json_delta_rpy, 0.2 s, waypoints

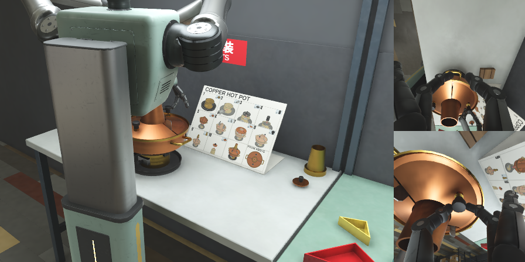R 451 57 234, -11 -11 -99, 66 -75 1, 22, tips 0 -21 144, 23 89 140, 0 19 146, -23 78 145. L 461 329 324, 1 0 -100, 96 -29 1, 21, tips 0 20 145, 23 -102 129, 0 -19 146, -23 -103 129. Base. Camera -834 -577 748, 85 33 -40, 37 -93 1

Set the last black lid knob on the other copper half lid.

{"right": {"position": {"x": -0.3, "y": -0.5, "z": -6.8}, "rotation": {"roll": -0.5, "pitch": 0.0, "yaw": 0.0}, "grip": 0.06, "thumb": {"thumb_x": 0.0, "thumb_y": 10.2, "thumb_z": -3.4}, "index": {"index_x": 0.0, "index_y": 0.2, "index_z": 0.1}, "middle": {"middle_x": 0.0, "middle_y": -16.3, "middle_z": -6.4}, "ring": {"ring_x": 0.0, "ring_y": -0.4, "ring_z": 0.6}}, "left": {"position": {"x": 0.2, "y": -0.7, "z": 0.2}, "rotation": {"roll": 0.1, "pitch": 0.0, "yaw": 0.0}, "thumb": {"thumb_x": 0.0, "thumb_y": -0.1, "thumb_z": 0.1}, "index": {"index_x": 0.0, "index_y": 0.2, "index_z": 0.2}, "middle": {"middle_x": 0.0, "middle_y": -0.3, "middle_z": -0.7}, "ring": {"ring_x": 0.0, "ring_y": 0.0, "ring_z": 0.1}}, "base": {"forward": -0.1, "left": 0.2, "turn_left": 0.0}}
